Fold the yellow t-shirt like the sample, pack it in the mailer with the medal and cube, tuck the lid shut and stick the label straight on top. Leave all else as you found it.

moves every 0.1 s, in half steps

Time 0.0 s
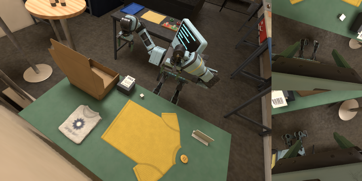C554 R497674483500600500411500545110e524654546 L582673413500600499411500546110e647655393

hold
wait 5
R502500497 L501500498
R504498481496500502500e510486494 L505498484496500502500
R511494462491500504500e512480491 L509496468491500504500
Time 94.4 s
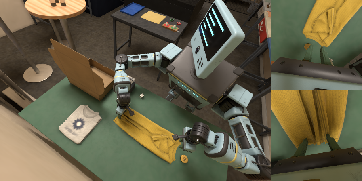C554 R500725352498600496445495416062e493666431 L587689294499600500521501598025e655654263

hold
hold
hold
R500506500
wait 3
R500506500500500500500
R500506500501500498500
hold
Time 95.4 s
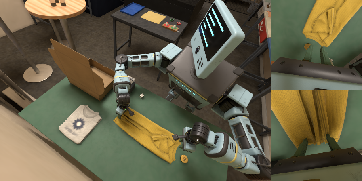C554 R500725352499600497446497416062e493666431 L587689294499600500521500598025e655654263

R502506501503500499500
R500506500503500499503
R499506497
R498506496500500500507
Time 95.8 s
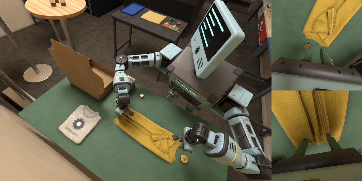C554 R500725352499600498446498416069e493666430 L587689294499600500521500598025e655654263

R498506496
R496506495500500500504
R497506494 L498500499
R497504494500500500503
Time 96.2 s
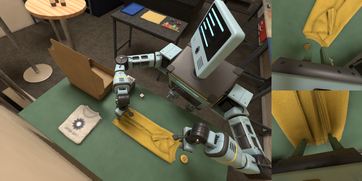C554 R499725351499600498446498416076e493666429 L587689294499600500521500598025e655654263

R496506495
R496506495500500500504
R496506495
R497506494500500500504
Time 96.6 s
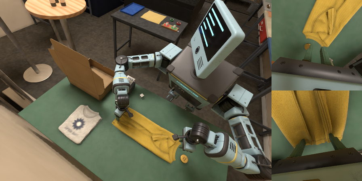C554 R499725350499600498446498416084e493666428 L587689294499600500521501598025e655654263

hold
R499506495500500500503
R497506494
R496506495498502499504
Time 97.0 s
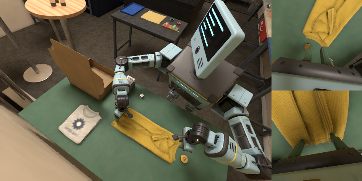C554 R498725349499600499446498416091e493666427 L587689294499600500521501598025e655654263

R496504495
R496506495500500500503
R497506494
R497506494500500500504
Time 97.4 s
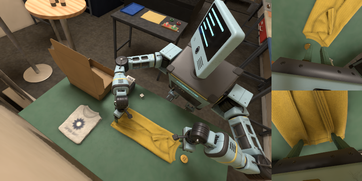C554 R497725348499600499445498416098e493666426 L587689294499600500521501598025e655654263

R496506495
R498506496
hold
hold
hold
